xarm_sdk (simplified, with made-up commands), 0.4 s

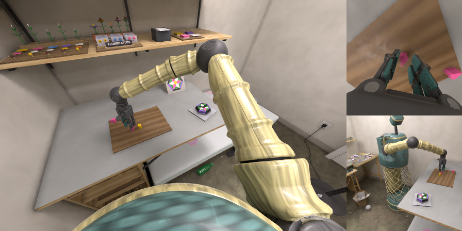R 690 179 75, 0 1 -100, 55 84 0, 32. Base. Head -10 44. Camera 131 -15 654, 71 -13 -70, -18 -98 0
arm.set_servo_cartesian([689.9, 178.5, 74.6, 179.7, -0.1, 146.7])
arm.set_gripper_position(246)
base.move(0.0, 0.0, 0.0)
head.move(-10.3, 44.1)

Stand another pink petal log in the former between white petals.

arm.set_servo_cartesian([690.1, 175.9, 71.4, 179.7, -0.1, 146.7])
